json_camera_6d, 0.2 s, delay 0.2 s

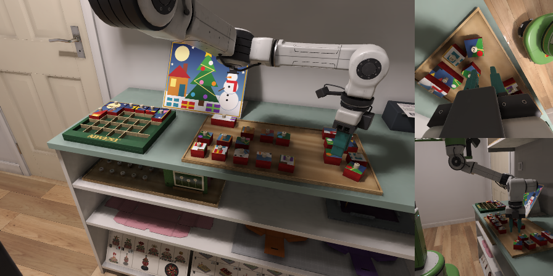R 356 27 689, -1 85 52, -66 39 -64, 30. Base. Camera 467, 0 -85 -52
{"arm": {"position": [0.356, 0.027, 0.689], "rotation": [0.748, 0.354, -0.561, -0.664, 0.386, -0.641], "gripper": 0.030}, "base": [0.000, 0.000, 0.000]}

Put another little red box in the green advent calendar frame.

{"arm": {"position": [0.401, 0.046, 0.679], "rotation": [0.712, 0.371, -0.597, -0.702, 0.371, -0.608], "gripper": 0.030}, "base": [0.000, 0.000, 0.000]}
